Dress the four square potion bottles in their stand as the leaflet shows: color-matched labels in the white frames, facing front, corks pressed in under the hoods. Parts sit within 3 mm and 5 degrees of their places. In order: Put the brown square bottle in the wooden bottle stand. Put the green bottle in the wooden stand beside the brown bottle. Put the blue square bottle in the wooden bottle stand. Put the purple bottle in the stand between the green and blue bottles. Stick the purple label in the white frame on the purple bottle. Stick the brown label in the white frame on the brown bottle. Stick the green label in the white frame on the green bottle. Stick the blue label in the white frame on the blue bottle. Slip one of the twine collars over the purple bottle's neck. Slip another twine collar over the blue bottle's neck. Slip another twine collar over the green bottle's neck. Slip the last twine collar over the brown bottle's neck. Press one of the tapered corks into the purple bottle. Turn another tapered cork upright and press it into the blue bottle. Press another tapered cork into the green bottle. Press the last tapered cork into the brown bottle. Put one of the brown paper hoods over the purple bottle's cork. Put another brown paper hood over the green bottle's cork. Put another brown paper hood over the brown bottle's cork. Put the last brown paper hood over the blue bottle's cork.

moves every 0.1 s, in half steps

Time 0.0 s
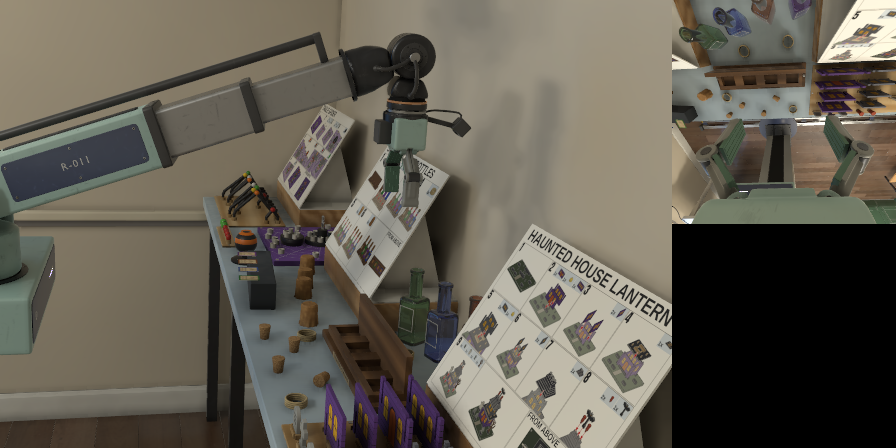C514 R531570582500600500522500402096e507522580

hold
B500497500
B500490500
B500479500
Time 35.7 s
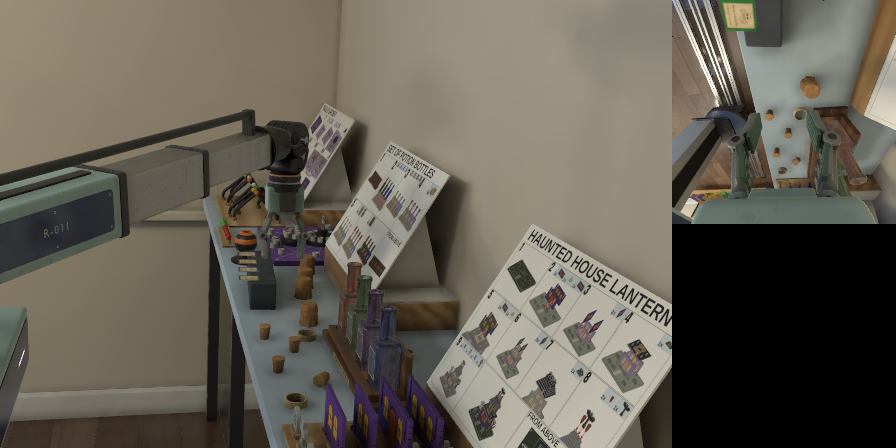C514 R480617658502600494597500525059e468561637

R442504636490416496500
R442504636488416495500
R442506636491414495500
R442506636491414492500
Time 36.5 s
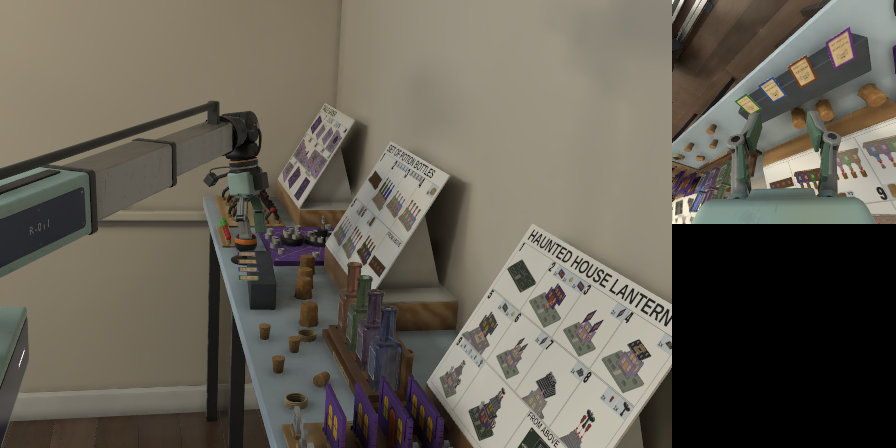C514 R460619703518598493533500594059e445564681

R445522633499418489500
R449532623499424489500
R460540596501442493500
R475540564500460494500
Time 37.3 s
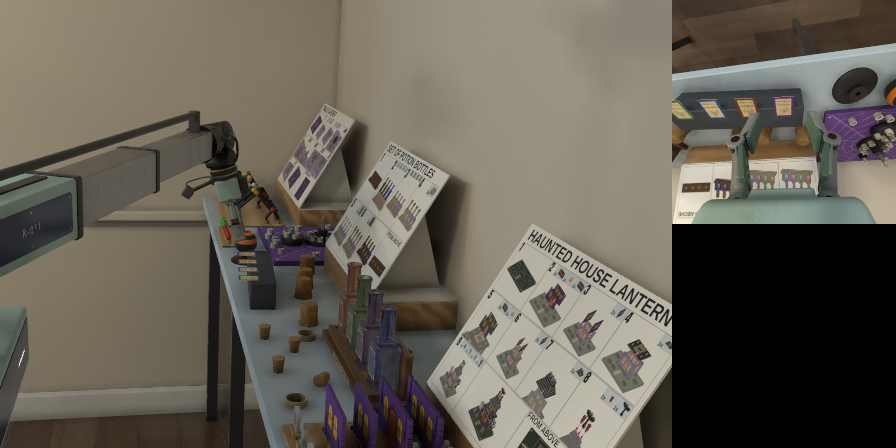C514 R451626725526597503487500599059e431572699

hold
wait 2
R499510499500500500484
R499524499
R496542499500498500500
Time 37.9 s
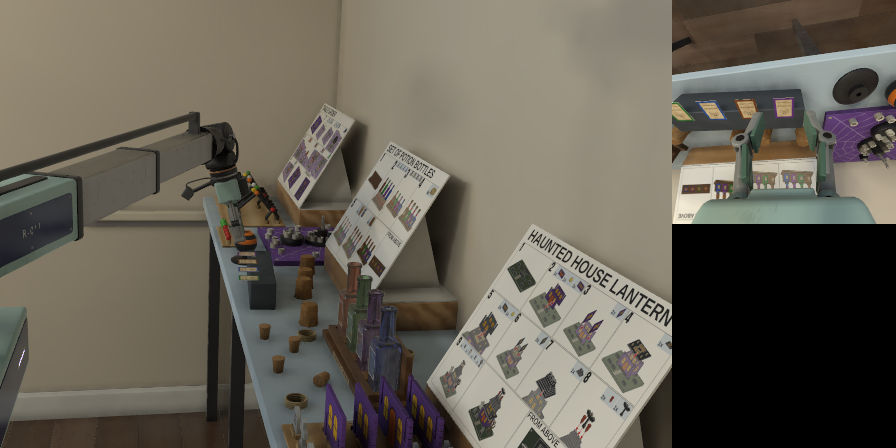C514 R451628725526597503487500599044e431573699

R496554499
R496550499
R499536499
R500518500
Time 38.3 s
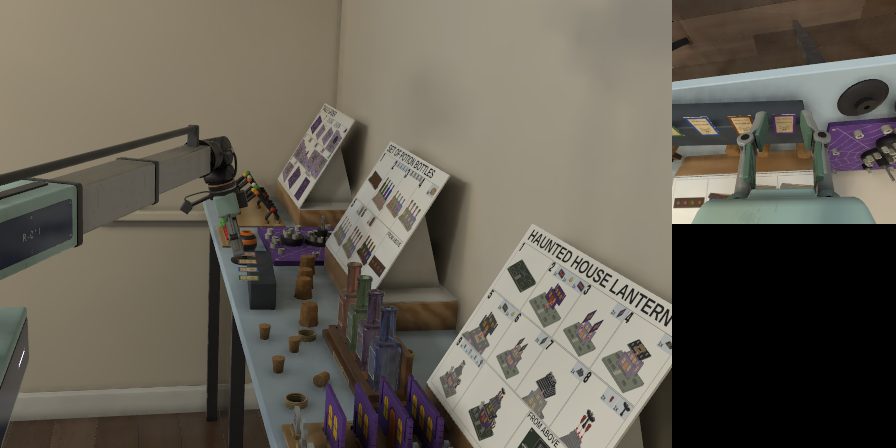C514 R450636725526597503487500599043e431580699

hold
R500504500
hold
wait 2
R500500500500500500488
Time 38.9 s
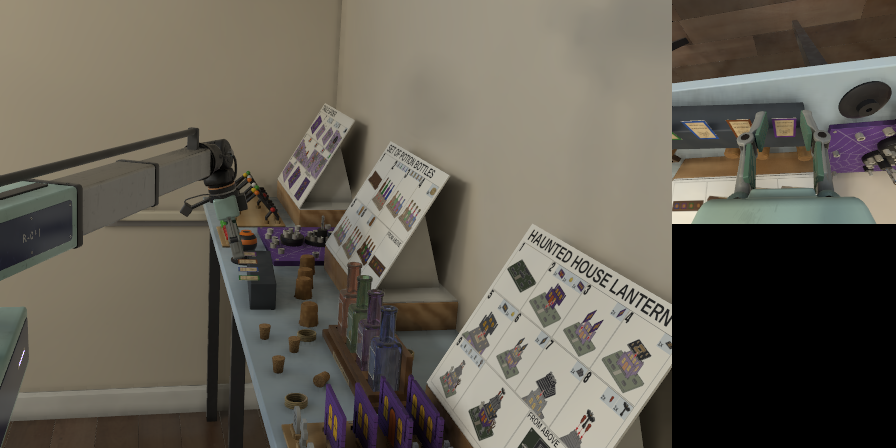C514 R450637725526597503487500599043e431581699

hold
hold
hold
hold
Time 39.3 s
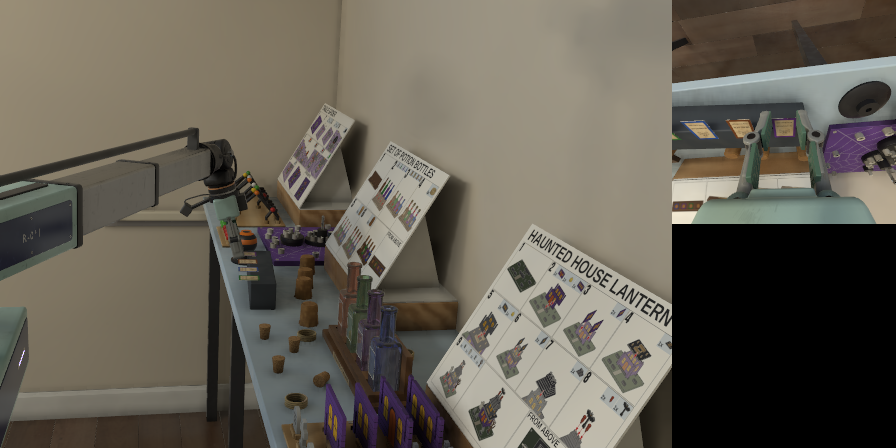C514 R450637725526597503487500599032e431581698

hold
R501492499
R503478494
R510466474501500496500
R521456441502500489500
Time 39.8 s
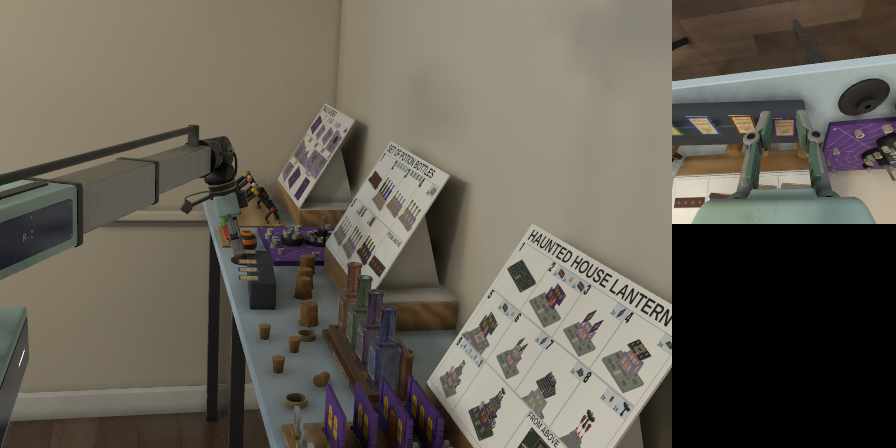C514 R451634724526596503487500599032e431579698

R534462402503498481500
R544472370504498474500
R550490351504498469500
R552500343504498469500
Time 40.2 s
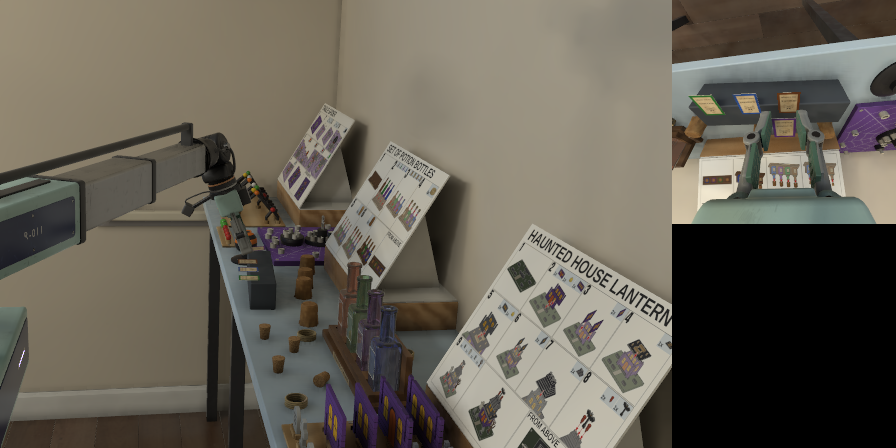C514 R457629705538592506486500599032e430576678

R554506341504496469500
R557510341504496469500
R555512343505496467500
R555514343505498467500
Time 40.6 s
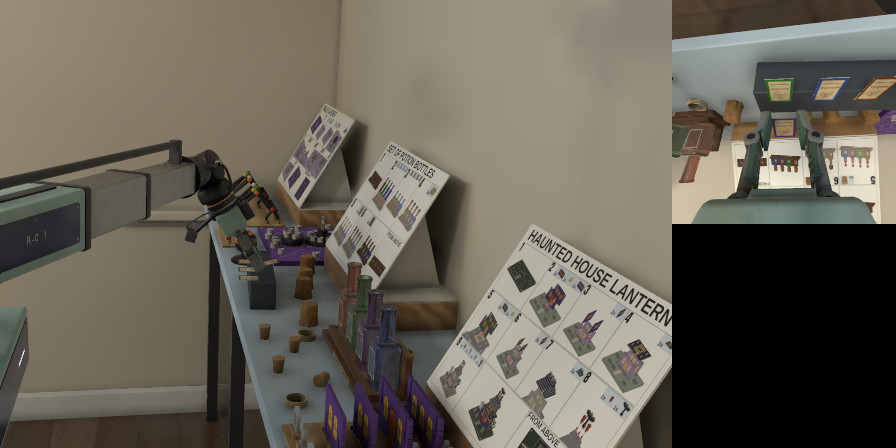C514 R467630679554584509484500599032e430582650

R552514343504498469500
R554514341504498469500
R554516341504498469500
R554516341505498467500
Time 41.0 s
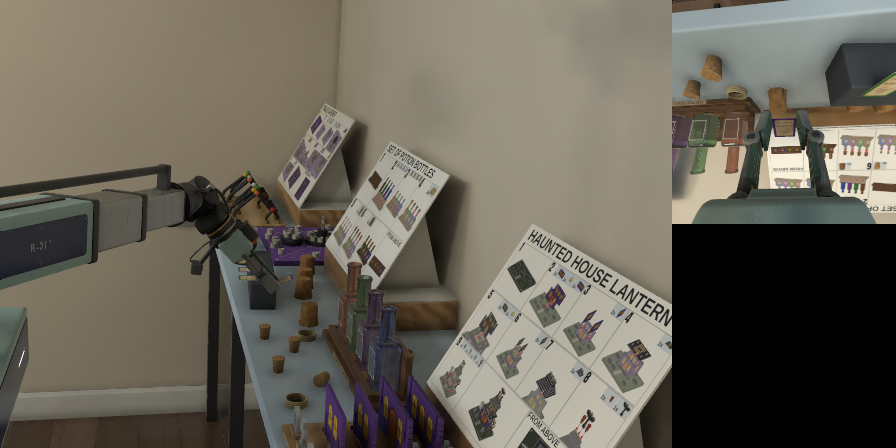C514 R476633653568573513482500598032e430589623

R555516343505498467500
R554516344505498467500
R555516343505498470500
R555516343505498470500
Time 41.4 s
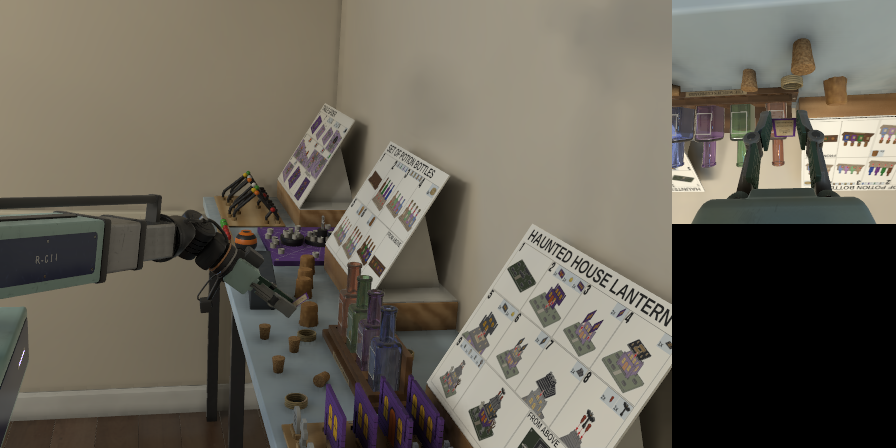C514 R485636627579559516481500598032e431598596

R560516344505498470500
R563516346505498470500
R570514356505498470500
R578514371506498473500
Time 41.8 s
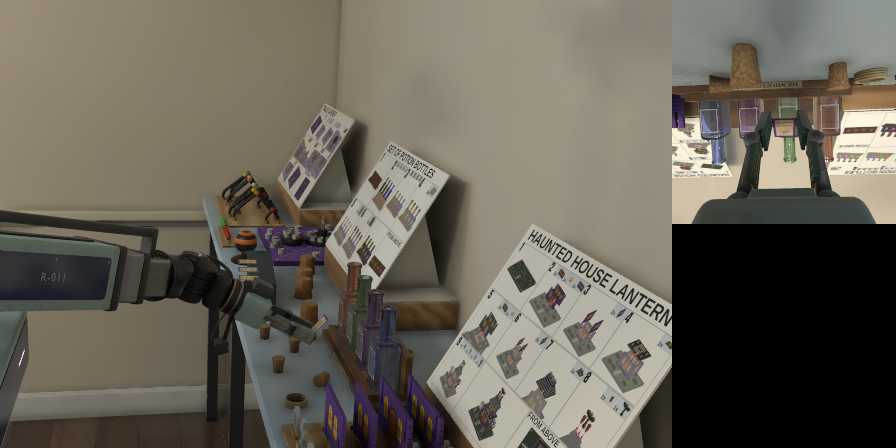C514 R496638602588544519479500598032e435606570

R580510402503498479500
R573508442502498486500
R554504476
R531502495
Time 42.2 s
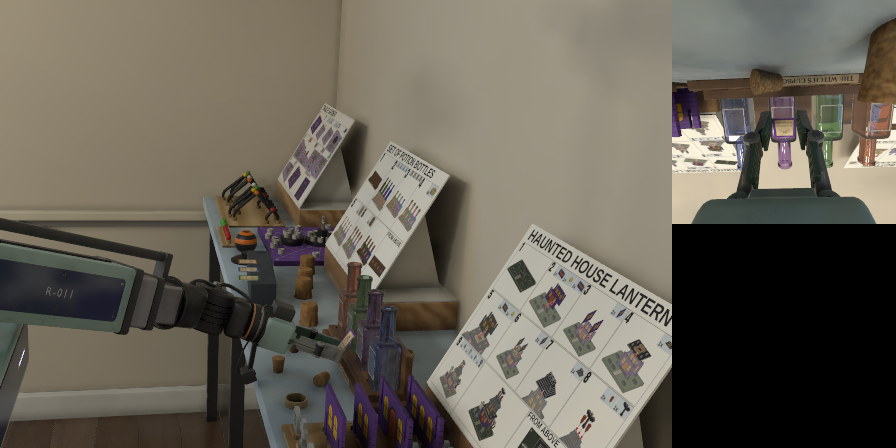C514 R508640590592534521478500597032e442611559

hold
hold
hold
R501502501
R504502501
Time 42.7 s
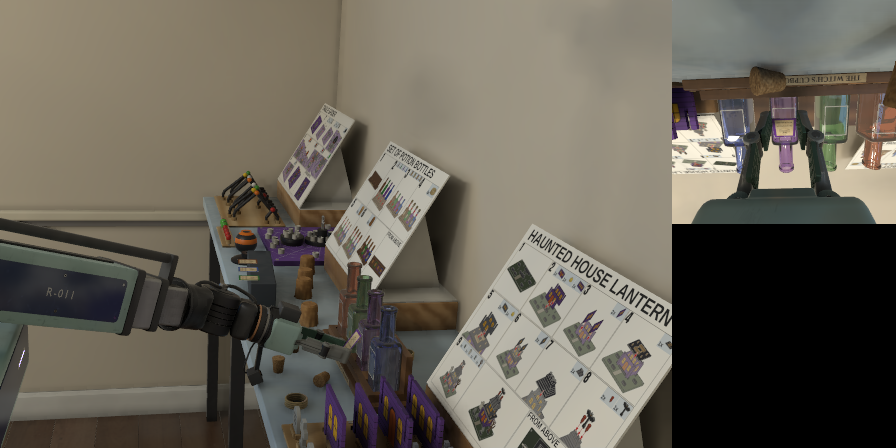C514 R510640590592534521478500598032e444612559

R511506502
R516506503
R519508503
R517506505
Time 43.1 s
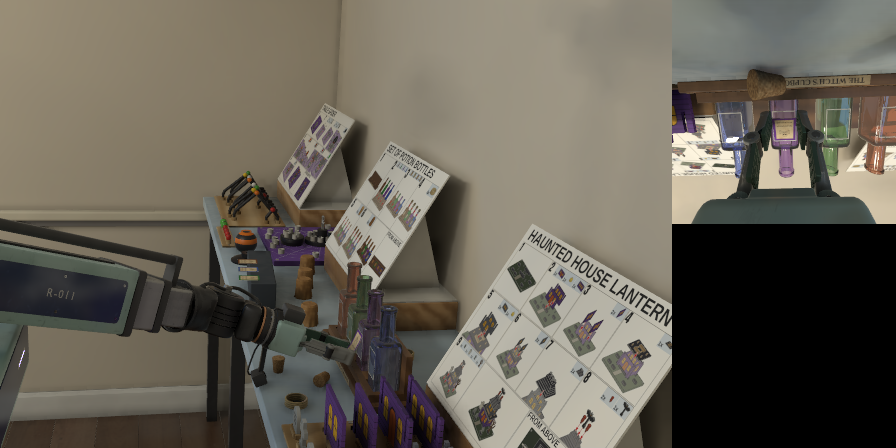C514 R512641590592534521478500598032e446612560

R514504502
R510500501
hold
R503500500
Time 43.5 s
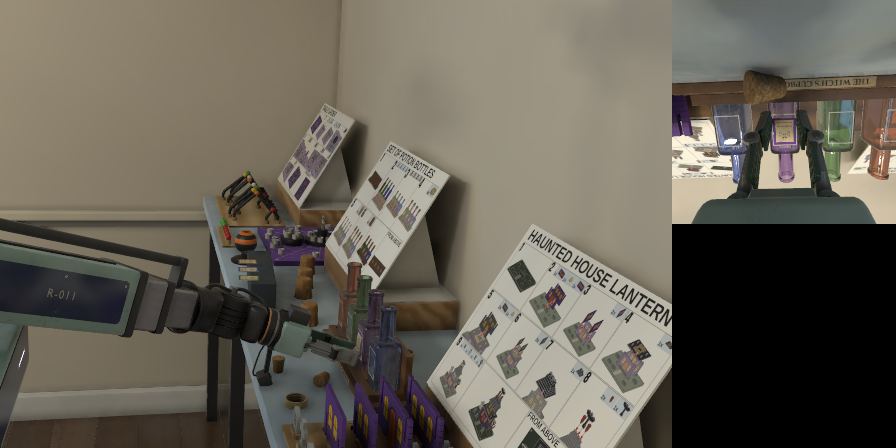C514 R514641591592534521478500598032e448613560

hold
hold
R500500500500500500508
hold
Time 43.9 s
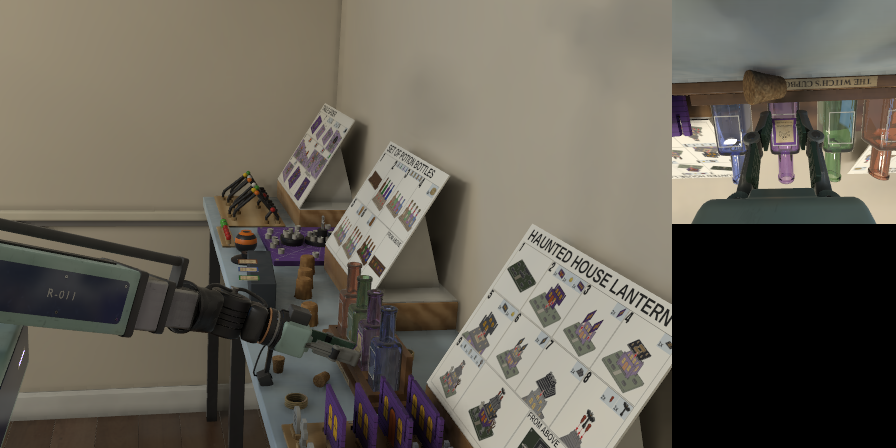C514 R514641591592534521478500598032e448613560

hold
hold
hold
hold
R499498499499500504500
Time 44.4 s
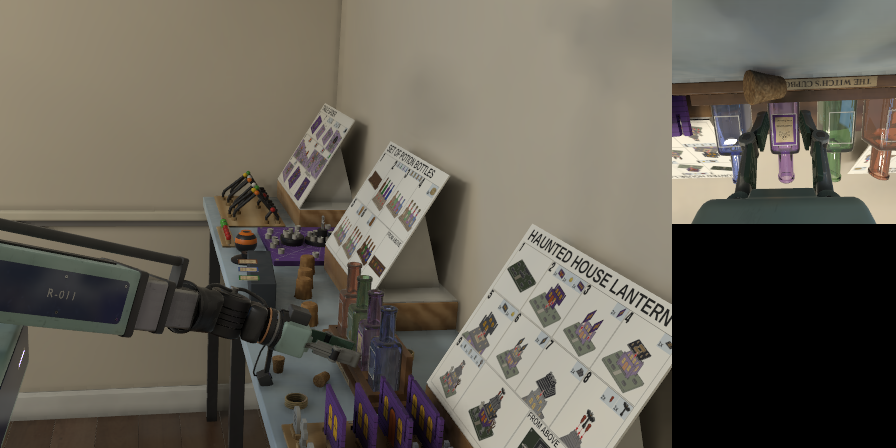C514 R514641591592534521478500598040e448613560

R496498499498500511500
R494496497497500519500
R493496499496500523500
R494496500495500520500
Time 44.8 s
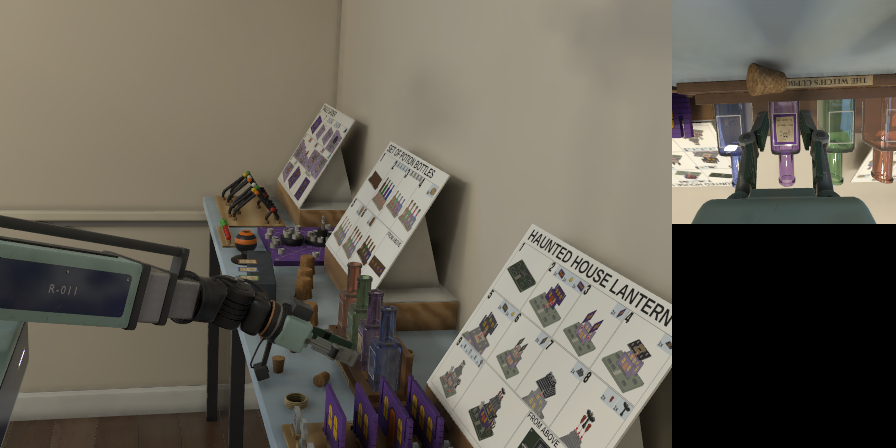C514 R513640590588543520478500598040e448609560

hold
hold
hold
hold
R500500500500500500460
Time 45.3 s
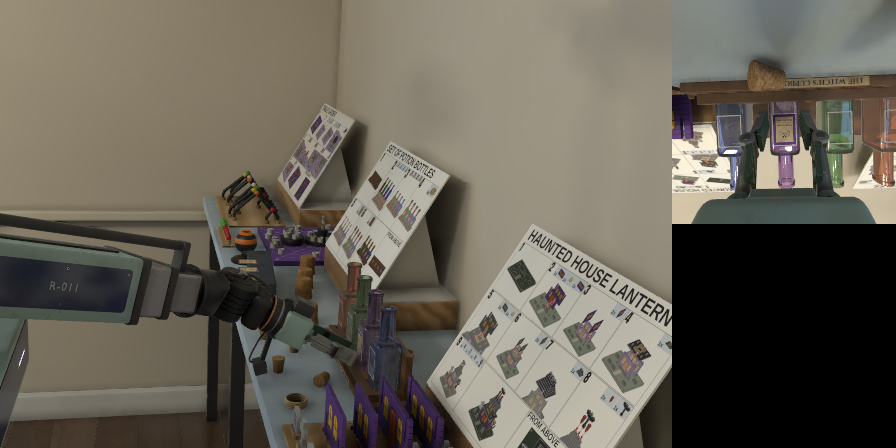C514 R513640590586547519478500598040e449606560

hold
hold
hold
hold
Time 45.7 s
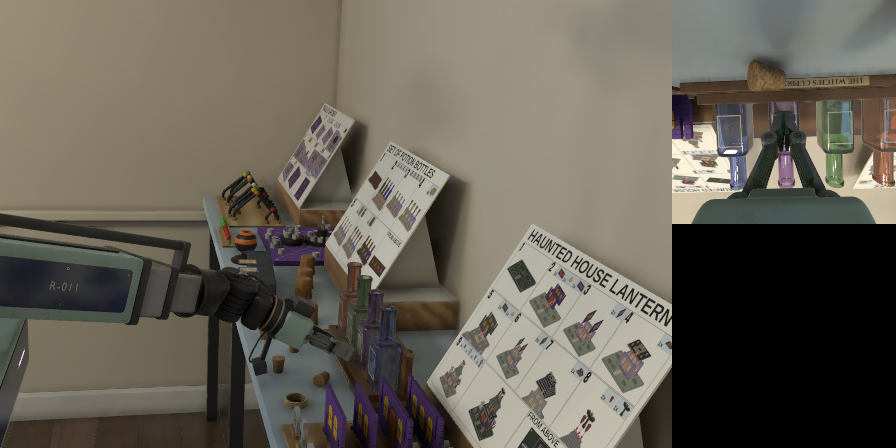C514 R513640590586547519478500598000e449606560

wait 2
R504500501
R511502502
R517502505
R519502503
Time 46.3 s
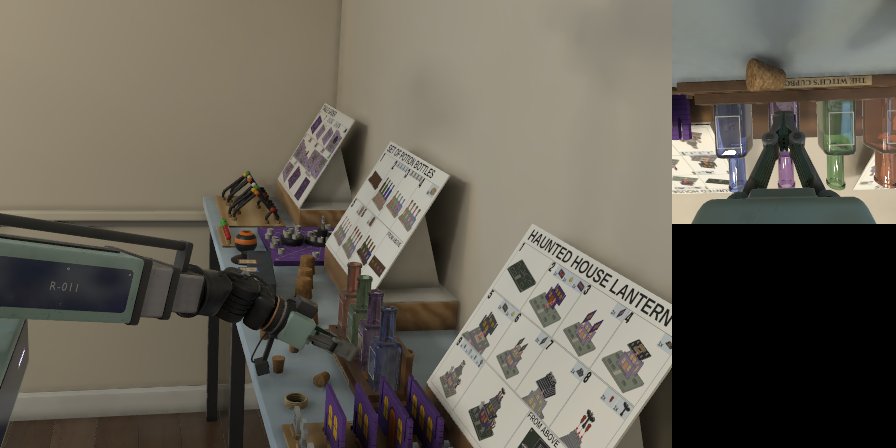C514 R514641591586547519478500598000e450607561

hold
R506498500
R500494500
R496486499
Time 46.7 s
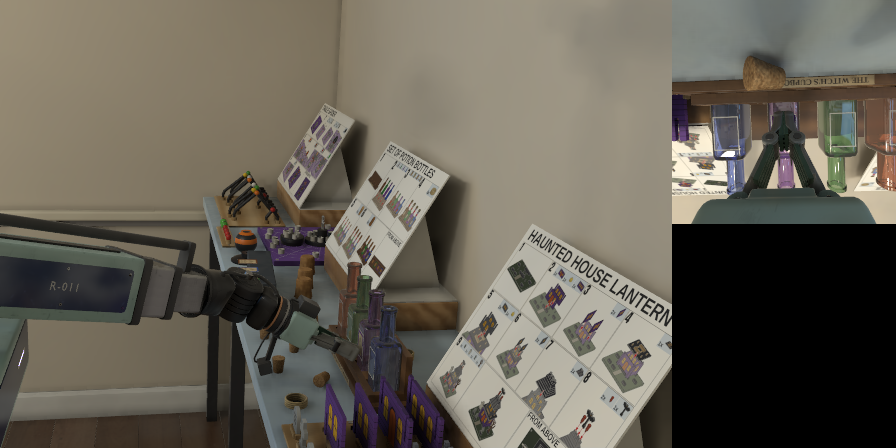C514 R515640591586547520478500598000e451606561

R496474499
R499464499
R503468500
R509478502
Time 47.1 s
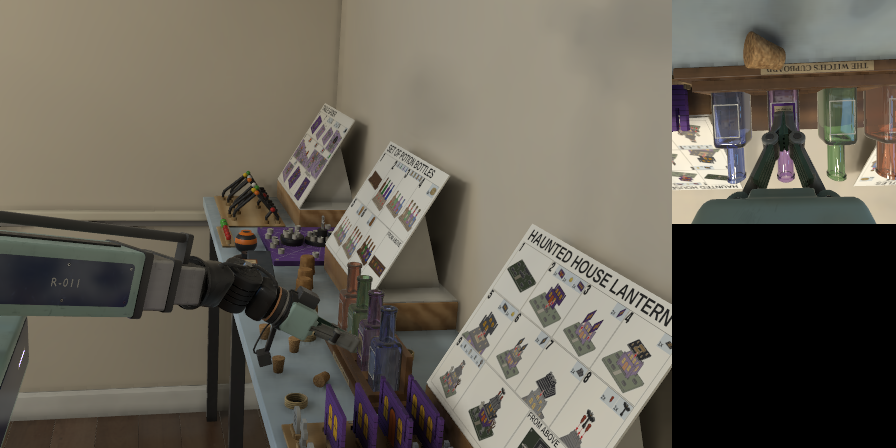C514 R515636591586547519478500598000e451602561

R509494502
R507508501
R507520501
R506532503
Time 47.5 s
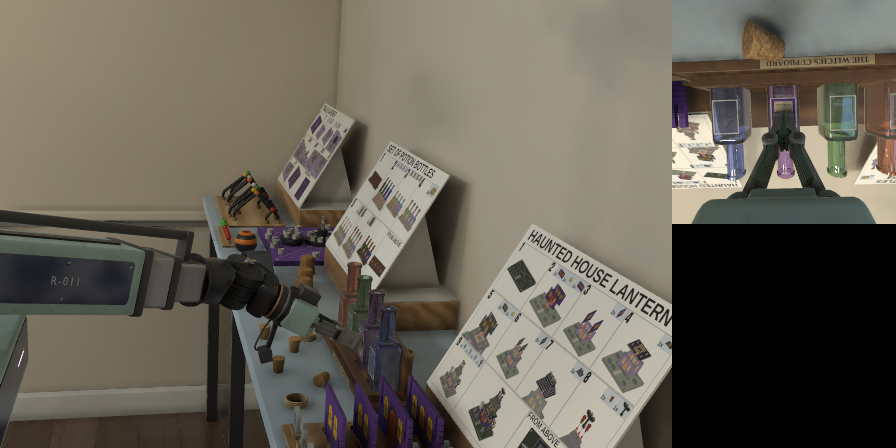C514 R515635591586547519478500598000e451602561

R506542503
R506544503
R500534500
R493522499
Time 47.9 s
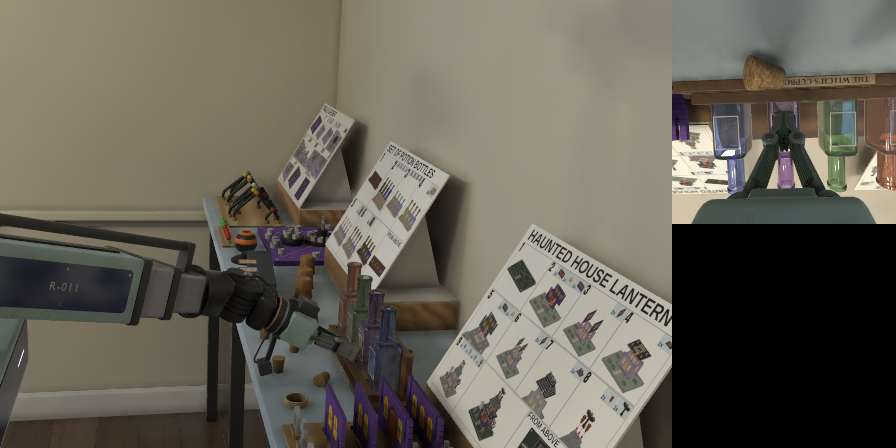C514 R515641591586546519478500598000e451607561

hold
R493502499
R496500499
hold
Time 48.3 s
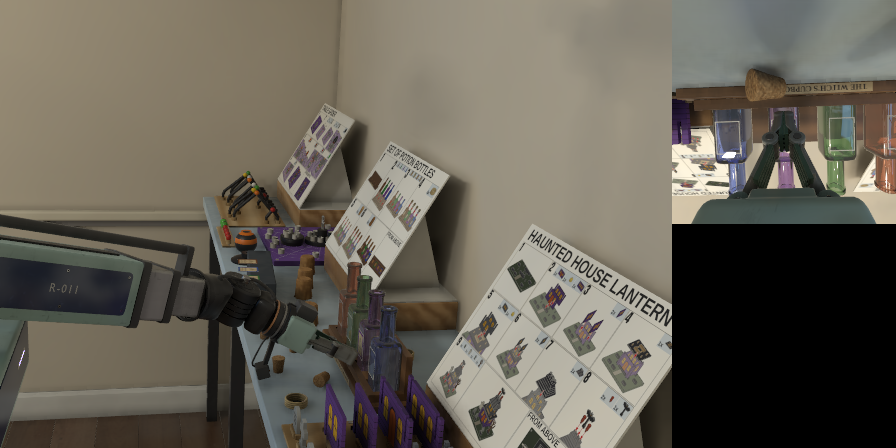C514 R514642591586547519478500598000e450608561

hold
hold
R483498501500500500540
R464496508500500503540
